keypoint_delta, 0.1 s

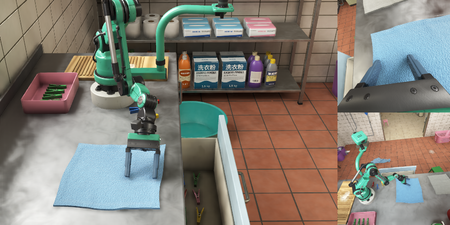R -69 627 770, -7 69 -72, -100 0 10, 56. Camera 644, 0 51 86, 100 0 0

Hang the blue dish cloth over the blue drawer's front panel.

R500501499496500502505500501
